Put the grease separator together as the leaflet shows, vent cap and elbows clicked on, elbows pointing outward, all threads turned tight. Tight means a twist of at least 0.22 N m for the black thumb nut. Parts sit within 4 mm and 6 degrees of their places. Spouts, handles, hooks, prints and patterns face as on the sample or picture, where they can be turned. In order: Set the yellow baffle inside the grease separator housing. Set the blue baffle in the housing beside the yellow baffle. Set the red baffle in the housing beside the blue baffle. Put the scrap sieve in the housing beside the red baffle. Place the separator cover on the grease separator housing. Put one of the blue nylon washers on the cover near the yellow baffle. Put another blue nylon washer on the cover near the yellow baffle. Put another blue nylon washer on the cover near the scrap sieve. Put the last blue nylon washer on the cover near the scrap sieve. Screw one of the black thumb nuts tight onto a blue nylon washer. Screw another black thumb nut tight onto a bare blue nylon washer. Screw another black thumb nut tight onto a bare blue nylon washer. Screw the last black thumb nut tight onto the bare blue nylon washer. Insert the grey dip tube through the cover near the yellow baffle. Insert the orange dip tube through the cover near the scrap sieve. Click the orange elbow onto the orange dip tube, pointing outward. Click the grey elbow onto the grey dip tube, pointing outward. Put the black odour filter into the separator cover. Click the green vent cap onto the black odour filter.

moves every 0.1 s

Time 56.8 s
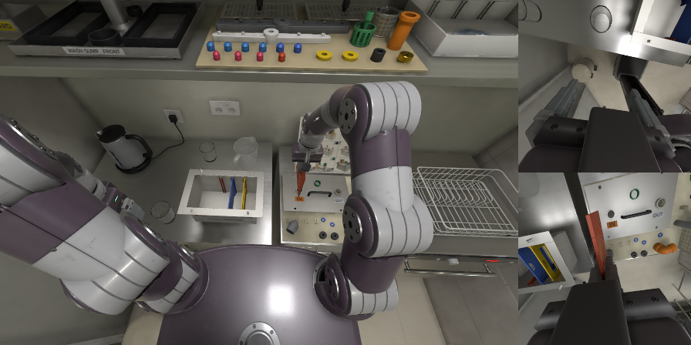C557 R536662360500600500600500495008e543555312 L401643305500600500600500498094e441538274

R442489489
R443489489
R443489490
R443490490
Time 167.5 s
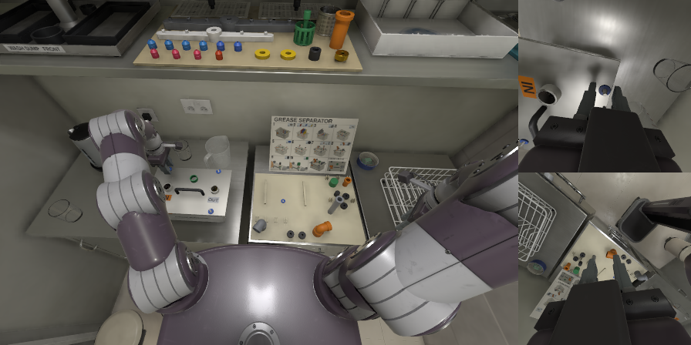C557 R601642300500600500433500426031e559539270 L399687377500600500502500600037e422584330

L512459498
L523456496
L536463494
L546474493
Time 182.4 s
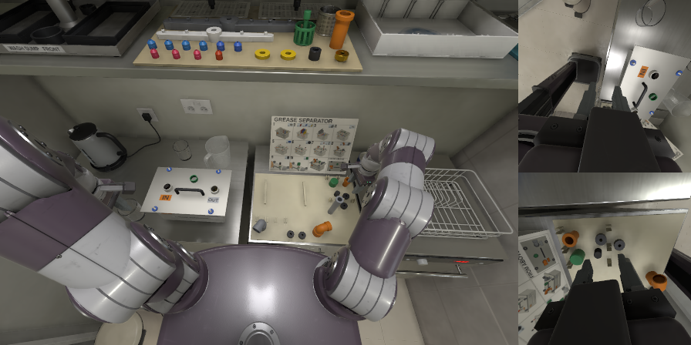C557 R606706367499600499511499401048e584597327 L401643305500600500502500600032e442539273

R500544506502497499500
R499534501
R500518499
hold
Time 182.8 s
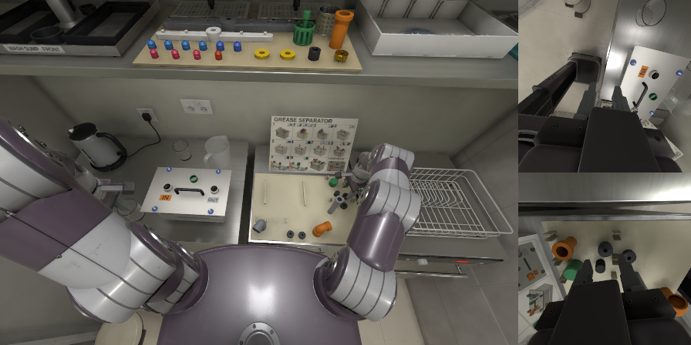C557 R606721368500600500513500401048e584611329 L401643305500600500502500600032e442539273

R500499500
hold
hold
hold
hold
R500499499
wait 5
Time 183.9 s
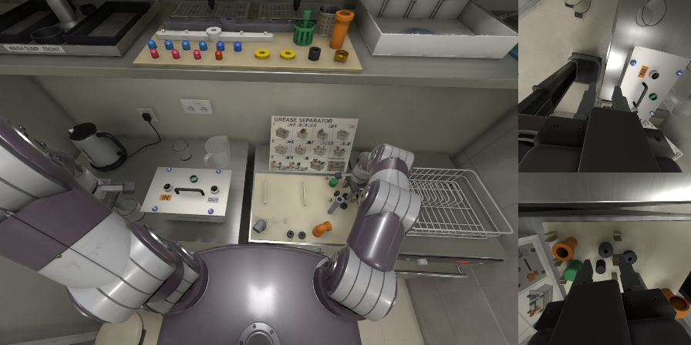C557 R606721369500600500513500401048e584611329 L401643305500600500502500600032e442539274

R504507498
R507515497
R506520497
R502520498500500500500
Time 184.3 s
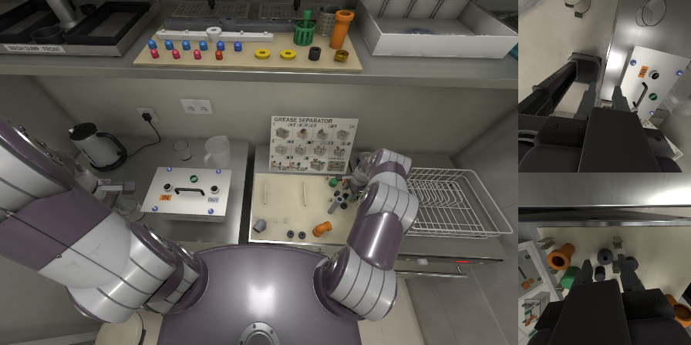C557 R608725368500600500513500401048e586616329 L401643305500600500502500600032e442539274

R500518498
R499515499
R499509499
hold
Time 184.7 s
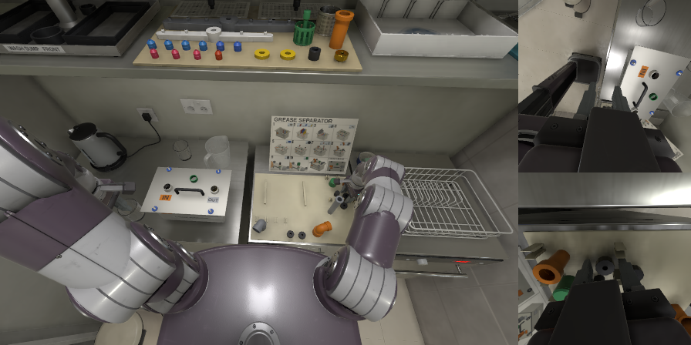C557 R608733368500600500513500401048e586623329 L401643305500600500502500600032e442539273

hold
hold
hold
R500499499500500500460
R500499499500500500460
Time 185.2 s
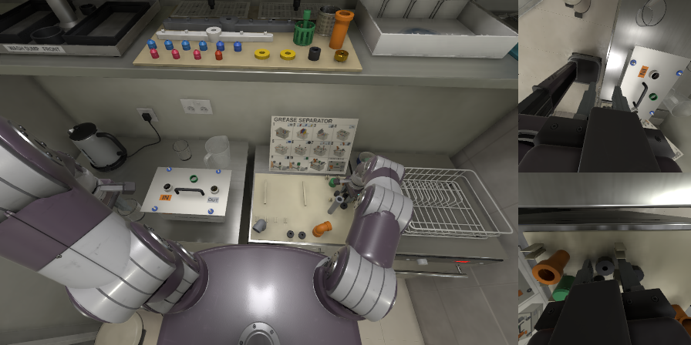C557 R608733368500600500513500401033e586623329 L401643305500600500502500600032e442539274

R500499499500500500467
hold
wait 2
R499485499
R498470499500499500500
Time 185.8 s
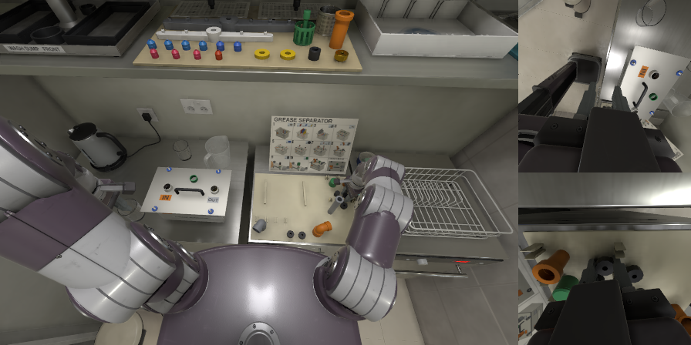C557 R608731368500600500513500401031e586621329 L401643305500600500502500600032e442539273

R493456498500497500500
R486449495500494500500e494446501 Le500501500
R478448493499490500500
R471451492499487501500
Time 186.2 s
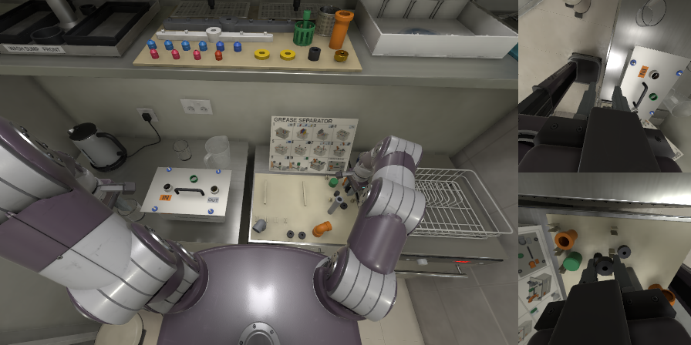C557 R603712367501600501522500402031e583600329 L401643305500600500502500600032e442539273

R464457490499484501500
R460462489499482501500
R458468488499481501500
R458473488499480501500
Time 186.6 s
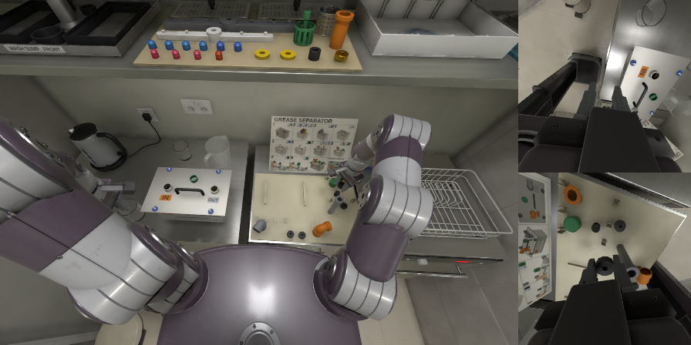C557 R587697363500600500545500411031e573582326 L401643305500600500502500600032e442539273

R458478488500480501500
R457481488500480500500
R457484488499481500500
R458485488499480501500
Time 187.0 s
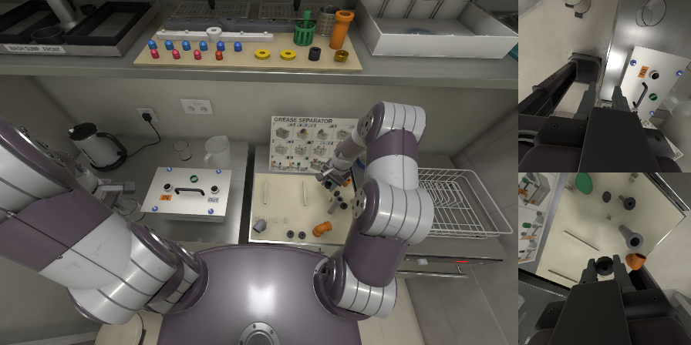C557 R572689359501600500566500425031e561572323 L401643305500600500502500600032e442539274

R458487488500480501500
R458488488500480501500
R458489488500481501500
R458489488500481501500
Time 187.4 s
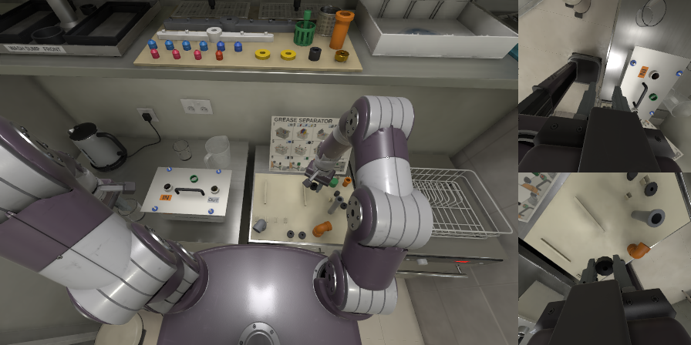C557 R553684354500600500586500449031e551566319 L401643305500600500502500600032e442539274

R457489488500480501500
R458489488499480501500
R458490488499480500500
R458490488500480500500
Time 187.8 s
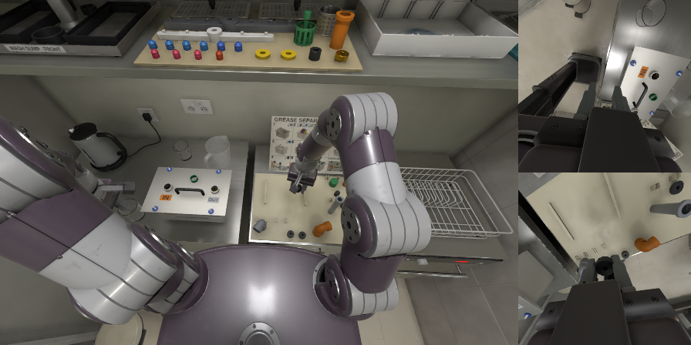C556 R537680350500600500596500471031e540562315 L401643305500600500502500600032e442539274

R458490488500480501500
R458489488500480501500
R458489488499480501500
R458489488499480501500
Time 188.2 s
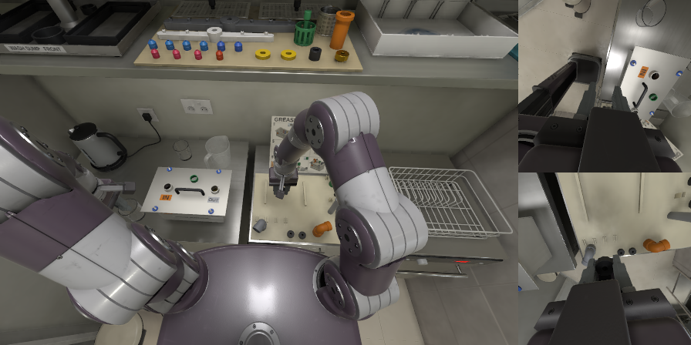C556 R520676345501600500600499500031e530559310 L401643305500600500502500600032e442539274

R458489489500480501500
R458490489500480501500
R458490488500481501500
R458490488500481501500
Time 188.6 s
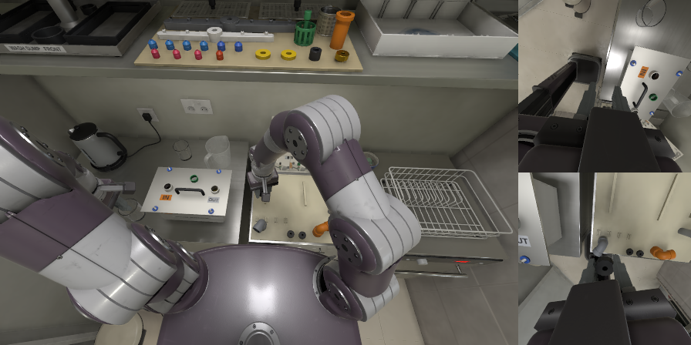C556 R502672341501600500596499528031e521558305 L401643305500600500502500600032e442539274

R458489489500480501500
R458489488499480501500
R459489489499480501500
R459490489500480501500
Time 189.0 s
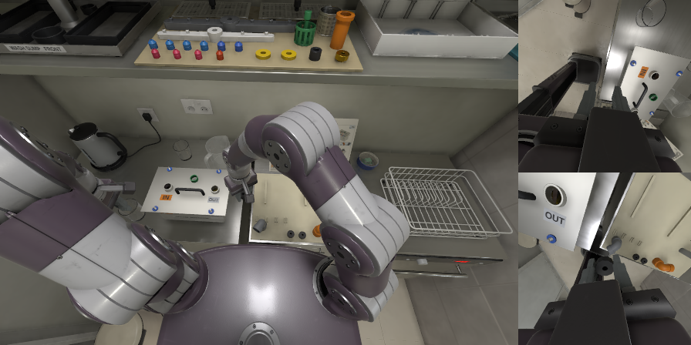C556 R483667336501600500583500556031e513558301 L402643305500600500502500600032e443539274

R458490488500480501500
R458490488500481501500
R458492488500480501500
R460496489500481501500
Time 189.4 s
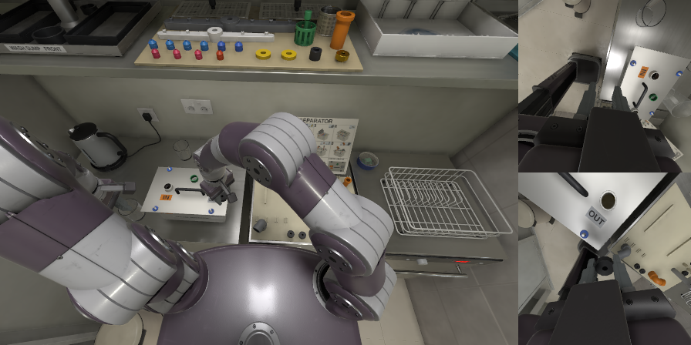C556 R467664332500600500567500575031e505561298 L402643305500600500502500600032e443539274

R464505490500483501500
R470516491500486501500
R482524495500491501500
R494526498
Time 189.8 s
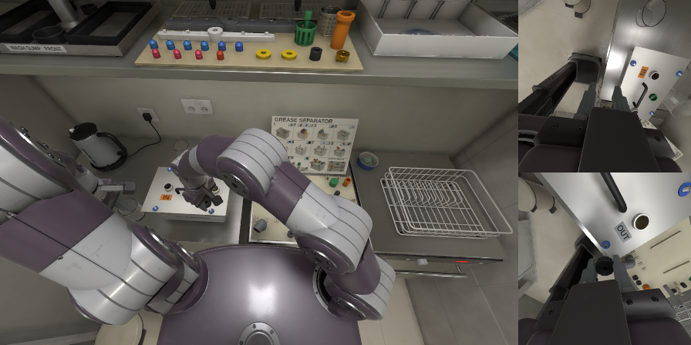C556 R453668328500600500548500588031e497568298 L402643305500600500502500600032e443539274

R500517499
hold
hold
L501499499
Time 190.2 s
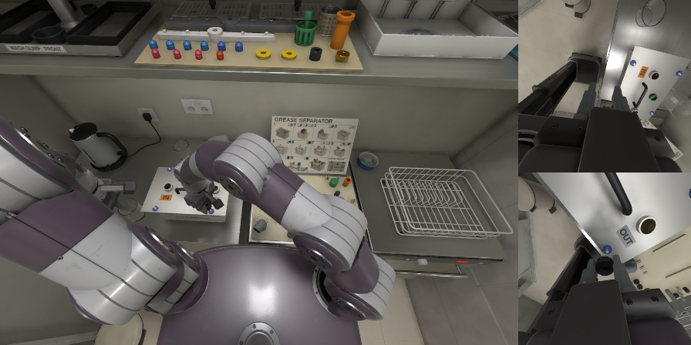C556 R452674327500600500547500588031e495571298 L402643305500600500502500600032e443539274

hold
hold
hold
R502500500
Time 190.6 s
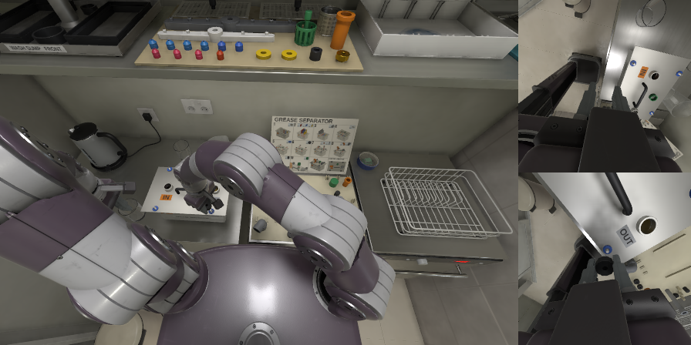C556 R452674328500600500547500588031e496571298 L402643305500600500502500600032e443539274

hold
hold
hold
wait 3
R502508502
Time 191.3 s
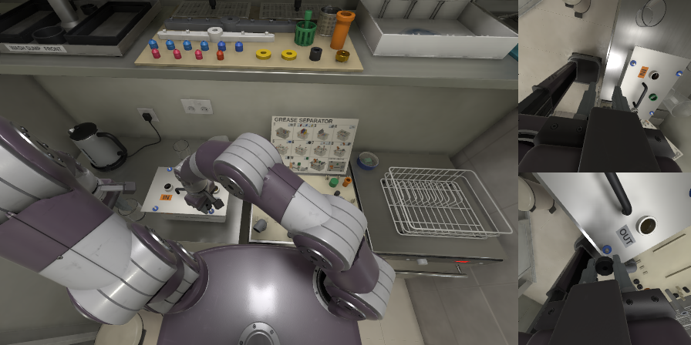C556 R452674328500600500547500588031e496571299 L402643305500600500502500600032e443539274

R502517504
R502519503
R501515501
R501512499
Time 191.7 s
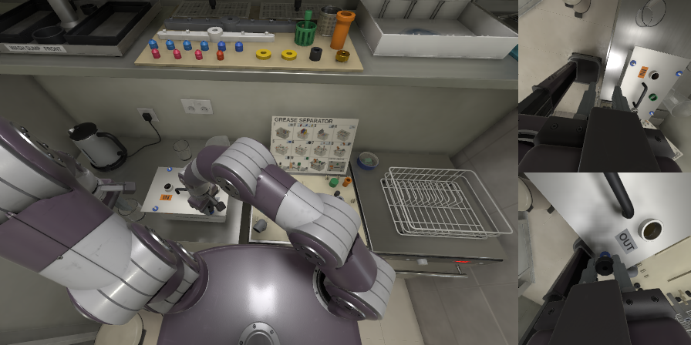C557 R453682329500600500547500588031e494575300 L402643305500600500502500600032e443539273

R501508499
R501504499
hold
hold
hold
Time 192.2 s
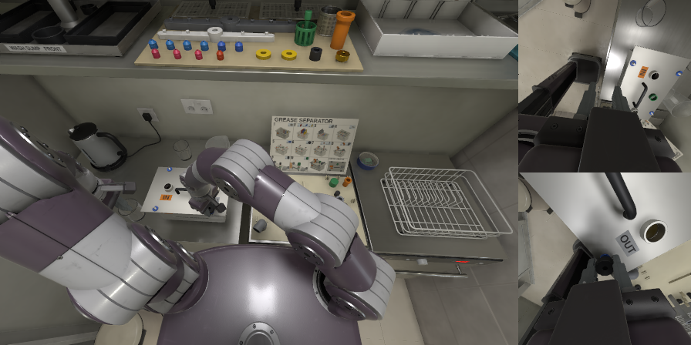C557 R453684329500600500547500588031e493577301 L402643305500600500502500600032e443539273

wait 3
R502499498
hold
hold
R502502498
R502504498
R502504498
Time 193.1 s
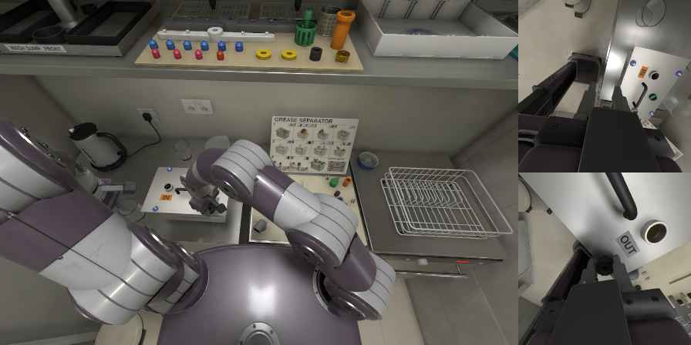C557 R453685329500600500547500588031e493578301 L402643305500600500502500600032e443539273

hold
hold
R502500497499521500500
R502500497499542500500
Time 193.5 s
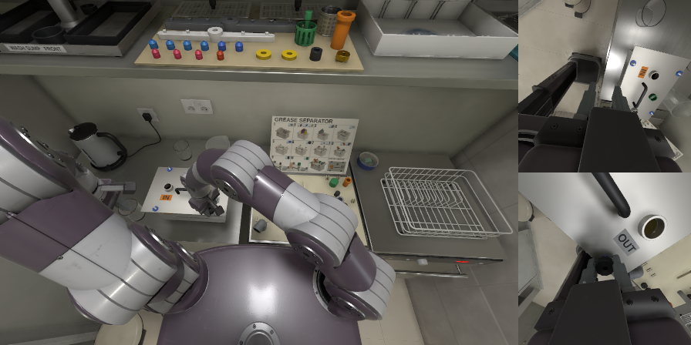C557 R453685329500600500563500578031e493578301 L402643305500600500502500600032e443539273

R502500497499553499500
R502500497499554500500
R502500497500554500500
R502500497499554500500
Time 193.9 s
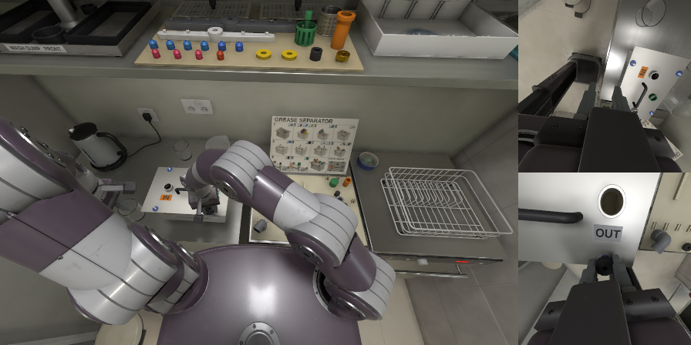C557 R453685329500600500599500512031e493578301 L402643305500600500502500600032e443539273

R502500497499554500500
R502500497500554500500
R502500497500554500500
R502500497499554500500
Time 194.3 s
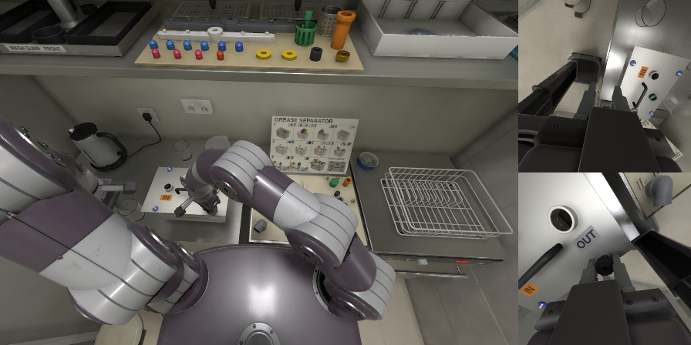C557 R453685329500600500580500440031e493578301 L402643305500600500502500600032e443539273

R502500497499554500500
R502500497499554500500
R502500497499554500500
R502500497499554500500
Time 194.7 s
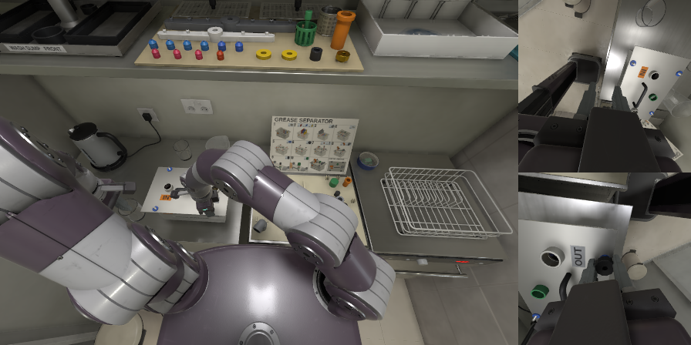C557 R453685329500600501515501401031e493578301 L402643305500600500502500600032e443539273

R502500497499554500500
R502500497499551500500
R502500497499532500500
R502500497499513500500
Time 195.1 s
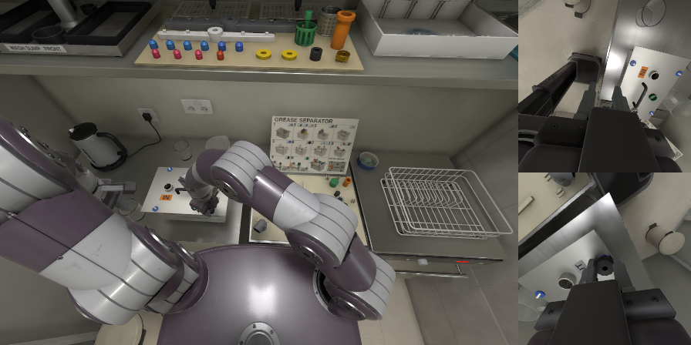C557 R453685329500600501459501409031e493578301 L402643305500600500502500600032e443539273

hold
hold
R502500497499500500510
hold
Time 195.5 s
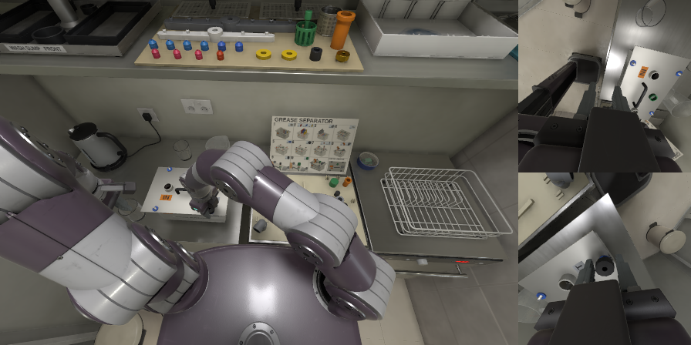C557 R453685329500600500458500409041e493578301 L402643305500600500502500600032e443539273

hold
hold
R501500500500496500500
R501500500500477500500
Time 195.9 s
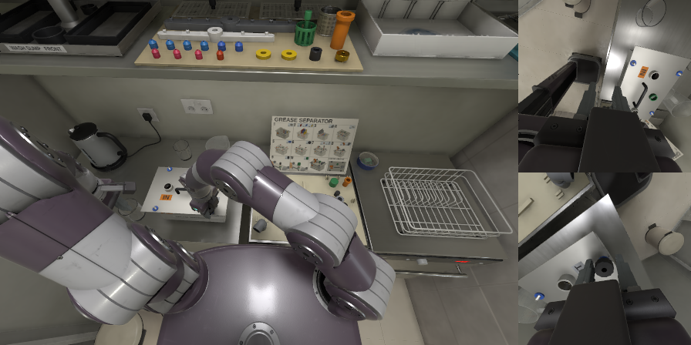C556 R453685329500600500463500407041e492578301 L402643305500600500502500600032e443539274

R501499499500456501500
R501499499500446501500
R501499499500444500500
R501499499500443500500
